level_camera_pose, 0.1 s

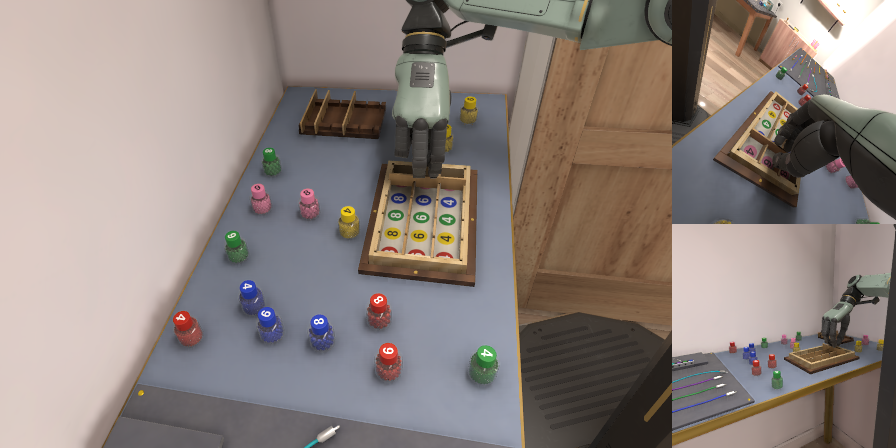R 107 516 641, -2 100 -8, -19 -8 -98, 13, tips 19 40 149, 31 72 150, 8 72 149, -13 48 80. Base. Camera 574, -6 71 70, 100 8 0
R527629410498600492481492402013t500500500i500500500m500500500r500500500 B500500500

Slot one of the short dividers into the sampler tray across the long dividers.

R527631411498600492481492402013
